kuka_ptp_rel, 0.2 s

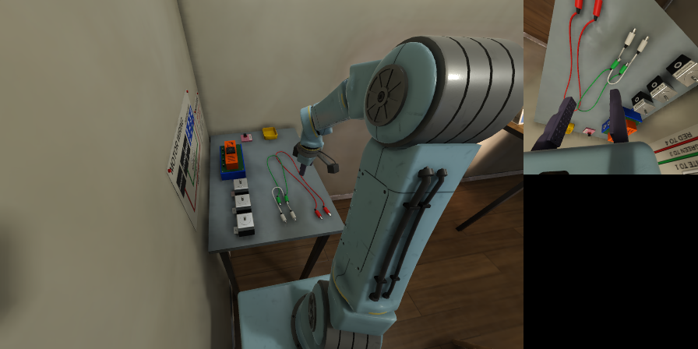R joints 18 12 11 119 -16 55 -65, 454 -47 192, 3 3 -100, -70 72 0, 51. Torso joints 519. Base. Camera 19 171 658, 68 -12 -72, -18 -98 0

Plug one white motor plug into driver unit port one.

PTP_REL {A1 0.71, A2 1.04, A3 1.46, A4 1.64, A5 0.08, A6 -2.69, A7 -6.46}
GRIP(47.7)
